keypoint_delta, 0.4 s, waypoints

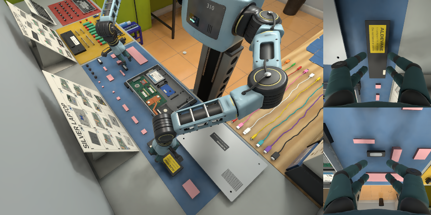R -229 686 785, 19 97 17, -62 -1 78, 40, tips 19 -28 131, 19 28 131, -19 27 131, -19 -27 131. L -3 690 234, 0 100 0, -79 0 -61, 45, tips 19 30 131, 19 -31 131, -19 -30 131, -19 31 131. Base. Camera 750, -2 84 55, 100 2 0

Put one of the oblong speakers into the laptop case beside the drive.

R512535509489503480485505489t500500501i500500500m500501500r500499500 L499501499497499498504499503t500500500i500500500m500499500r500500500 B500500500
